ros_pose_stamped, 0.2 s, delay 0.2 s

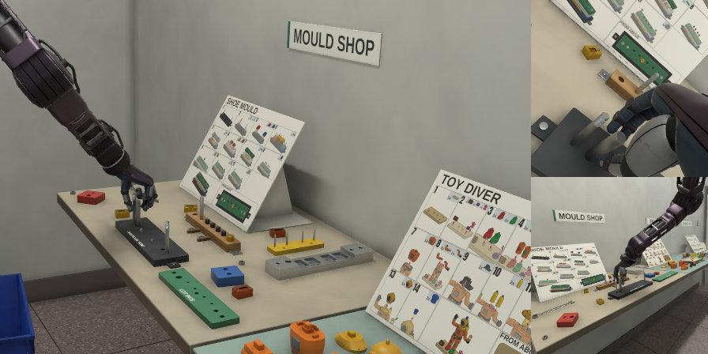R 428 -196 66, 2 6 -100, 100 3 2, 20, tips 12 23 104, 21 56 105, 5 55 105, -8 34 52, -18 34 47. Base. Camera -64 -1752 594, 45 85 -27, 89 -46 4
pose: {position: {x: 0.4284, y: -0.1963, z: 0.0660}, orientation: {x: -0.697, y: -0.717, z: -0.028, w: 0.013}}
gripper: {position: 0.0197}
thumb: {thumb_x: 0.0123, thumb_y: 0.0233, thumb_z: 0.1044}
index: {index_x: 0.0206, index_y: 0.0560, index_z: 0.1053}
middle: {middle_x: 0.0054, middle_y: 0.0553, middle_z: 0.1054}
ring: {ring_x: -0.0081, ring_y: 0.0343, ring_z: 0.0522}
little: {little_x: -0.0180, little_y: 0.0335, little_z: 0.0472}
base: {forward: 0.0000, left: 0.0000, turn_left: 0.000}

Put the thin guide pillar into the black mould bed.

pose: {position: {x: 0.4285, y: -0.1963, z: 0.0806}, orientation: {x: -0.697, y: -0.717, z: -0.028, w: 0.013}}
gripper: {position: 0.0209}
thumb: {thumb_x: 0.0126, thumb_y: 0.0228, thumb_z: 0.1049}
index: {index_x: 0.0197, index_y: 0.0566, index_z: 0.1058}
middle: {middle_x: 0.0053, middle_y: 0.0562, middle_z: 0.1059}
ring: {ring_x: -0.0081, ring_y: 0.0343, ring_z: 0.0554}
little: {little_x: -0.0180, little_y: 0.0325, little_z: 0.0492}
